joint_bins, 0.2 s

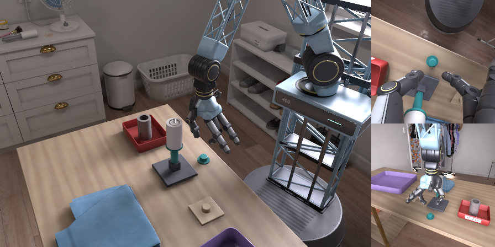R joints 52 27 34 127 -22 34 -98, 521 -181 122, -1 5 -100, -10 99 5, 43, tips 0 -35 176, 30 125 157, 0 31 178, -30 123 158. Torso joints 472. Camera 1285 475 907, -58 -57 -59, -71 70 1

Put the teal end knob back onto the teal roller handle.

118 137 116 130 122 117 144 74 128 128 128 128 128 128 128 128 128 128 128 128 128
